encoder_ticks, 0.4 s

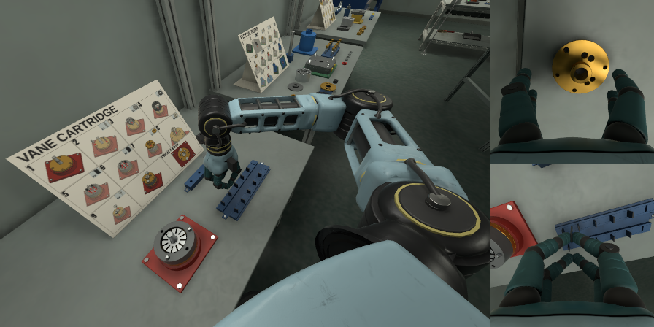R joints 77 54 -80 118 -97 93 -36, 413 -183 119, 0 0 -100, 17 -99 0, 0, tips 18 -8 131, 19 6 131, -19 7 131, -19 -5 130. L joints 89 108 -106 107 -95 73 -46, 305 534 48, 0 0 -100, 70 -72 0, 112, tips 18 66 131, 19 -66 132, -19 -66 132, -19 66 131. Torso joints 675. Base. Camera 115 -44 571, 53 -38 -76, -58 -81 0
2929,2664,1133,3396,944,3106,1638,0,18,-8,131,19,6,131,-19,7,131,-19,-5,130,3057,3277,845,3269,969,2882,1527,112,18,66,131,19,-66,132,-19,-66,132,-19,66,131,675,0,0,2048

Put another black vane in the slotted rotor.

2967,2420,1138,3384,970,3162,1976,0,18,0,127,19,-8,125,-19,-4,125,-19,7,125,3057,3277,844,3269,970,2881,1526,112,19,66,131,19,-67,132,-19,-66,132,-19,66,131,675,0,0,2048
